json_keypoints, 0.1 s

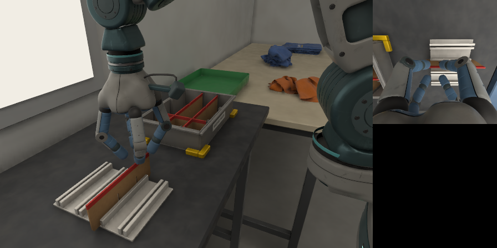R 573 128 93, -1 0 -100, 62 78 -1, 36, tips 0 -28 158, 27 0 157, 0 27 157, -28 0 157. Camera 260 426 357, 49 -75 -44, -84 -54 -1
{"arm": {"points": [573.9, 128.0, 213.5, 555.1, 105.6, 93.7, 590.1, 149.6, 93.2], "thumb": [0.0, -27.7, 157.7], "index": [27.5, 0.0, 157.2], "middle": [0.0, 27.5, 157.2], "ring": [-27.5, 0.0, 157.1]}}

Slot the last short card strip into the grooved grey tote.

{"arm": {"points": [573.1, 132.9, 211.4, 554.4, 110.4, 91.6, 589.6, 154.8, 91.2], "thumb": [0.0, -27.9, 157.8], "index": [27.8, 0.0, 157.3], "middle": [0.0, 27.8, 157.4], "ring": [-27.9, 0.0, 157.3]}}
